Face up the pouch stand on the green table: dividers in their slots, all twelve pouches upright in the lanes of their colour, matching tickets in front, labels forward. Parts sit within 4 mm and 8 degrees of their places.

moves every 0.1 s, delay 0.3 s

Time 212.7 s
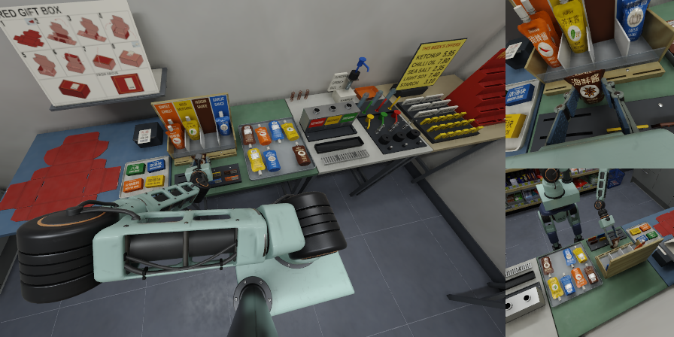C560 R440674362477559578596499529050e443562257

R522477504489502497500
R531478506486504496500
R535480507485504496500
R538482508485504496500
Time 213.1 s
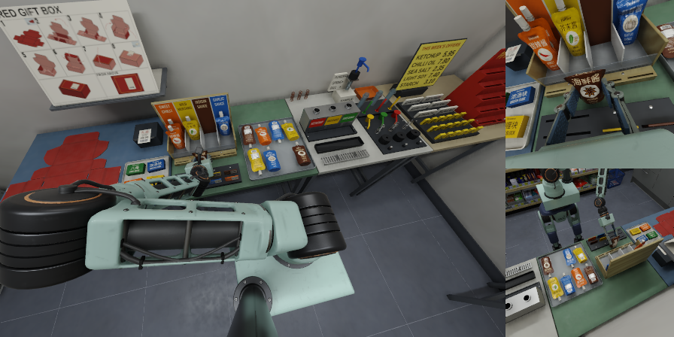C560 R444668363479564574596499528050e447551263

R541487509485502497500
R545492509485501497500
R543496509487501497500
R537497507488500497500
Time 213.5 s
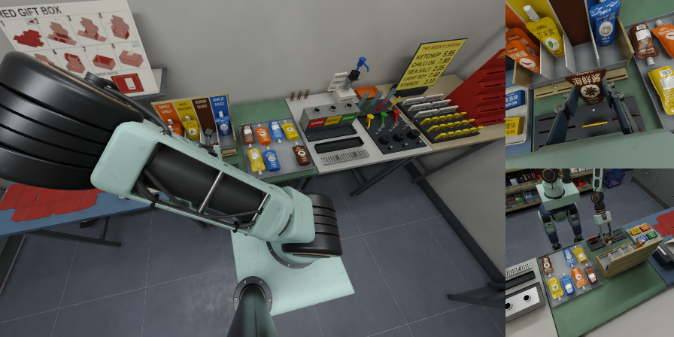C560 R458660365487580559597499522050e463527281

R535498507489500497500
R534498507490500498500
R531499506491500499500
R530498506491501498500
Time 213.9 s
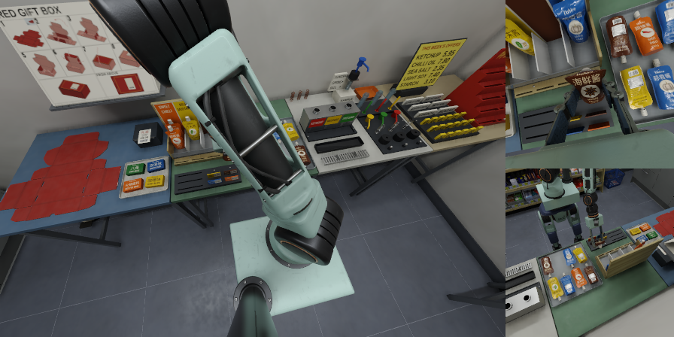C560 R476658368491591541598499522050e486514302

R531498506491501498500e553499523
R532498507491500498500
R535499507490500498500
R539499506488500498500
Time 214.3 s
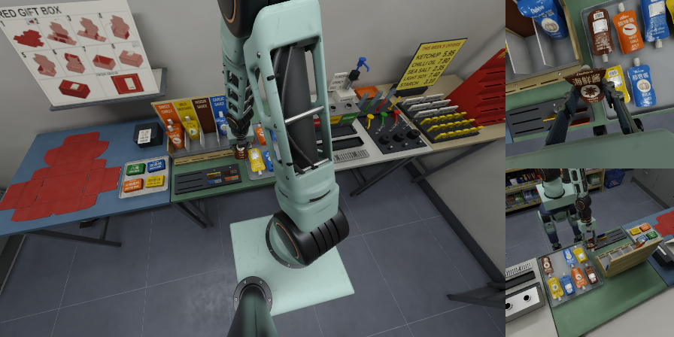C560 R490657371494596528598499522050e507511314

R546498507485501498500e553513517
R548500507484501498500e554520518
R549502507484500497500e553526519
R547504506484500496500e545530519
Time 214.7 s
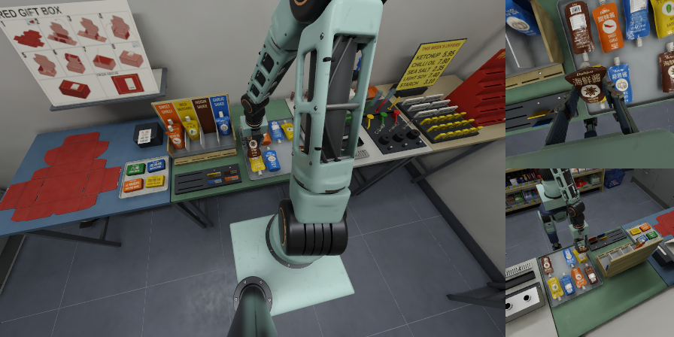C560 R505657374498599513597499522050e529513323

R546505505484501496500e537533520
R545506505483501496500e534538520
R543506505483500496500e524539521
R535508503480500495500
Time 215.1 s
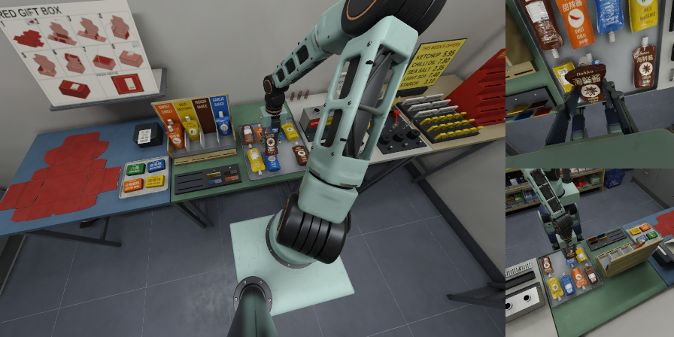C560 R525657377502599489597501522050e551524331

R522510501477500494500e496552533
R509512501475499494500e491567536
R503514500473499494500e488581533
R500511499478500494500e488573522
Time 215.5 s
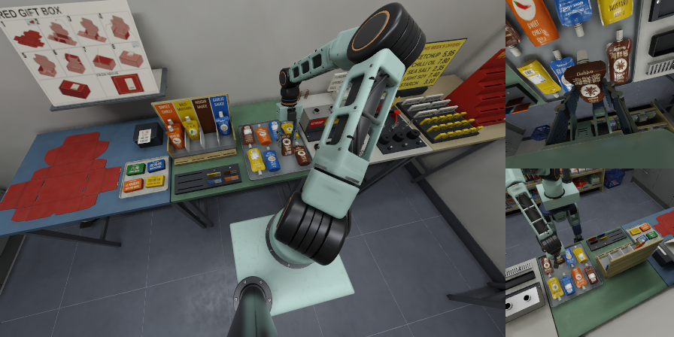C560 R543660379507592462598501521050e562542341

R499507498485500495500e490556512
R500503498492500497500e494532505
R500501499497500499500
hold
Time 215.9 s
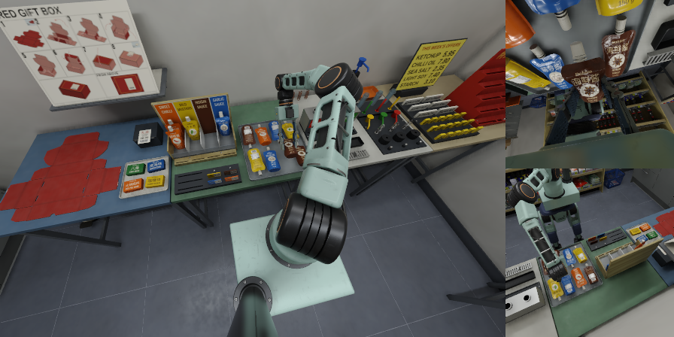C560 R546666379514571431598502521050e558573353

hold
hold
R500503500501500500500
R500506500503500501500
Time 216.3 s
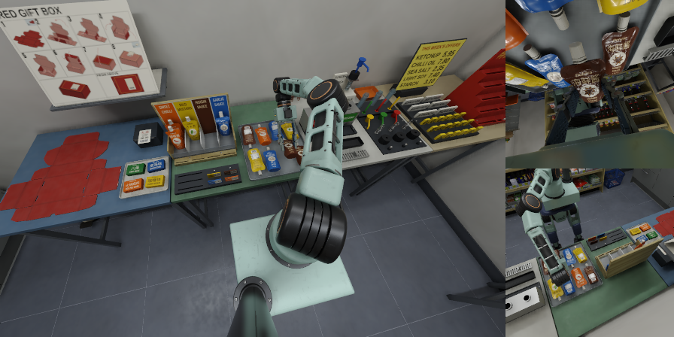C560 R546666379515565426598501521050e556582355

R500510500506499501500
R499513499508499502500
R499514498507500502500
R501515497506501502500
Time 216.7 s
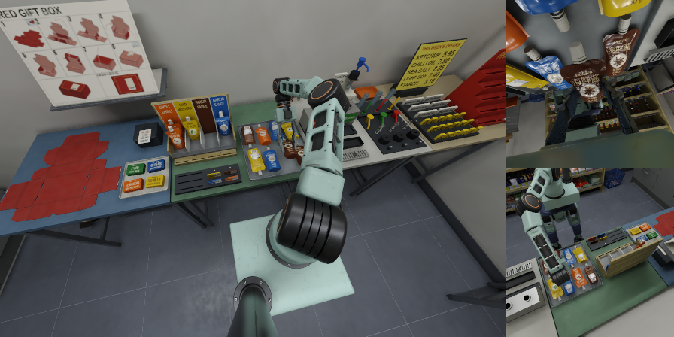C560 R546668379515567427598501521050e557581355

R501513497505500501500
R501510496504500501500
R501509494503500501500
R502509493502500500500
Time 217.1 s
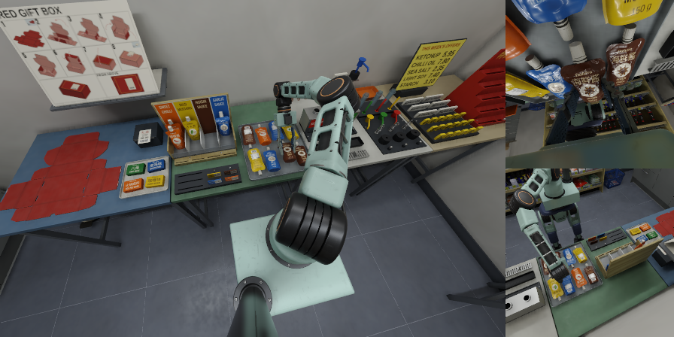C560 R546674378514575435598501522050e563578353

R502508493502500500500
R501507493
R501506494
R501505495500500500507
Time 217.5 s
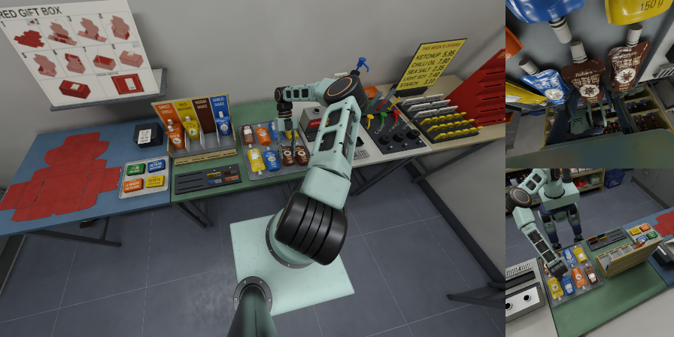C560 R546679376513578439597501522050e566576351

R501503497
hold
hold
hold
